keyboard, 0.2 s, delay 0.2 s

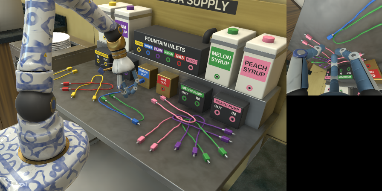R -34 517 949, 28 94 -17, 42 4 91, 21, tips 0 -35 146, 9 5 147, -8 5 147. Base. Camera 648, 2 49 87, 100 -4 0

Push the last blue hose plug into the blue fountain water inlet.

> d9 f25 s9 k1 e6 l4 x1
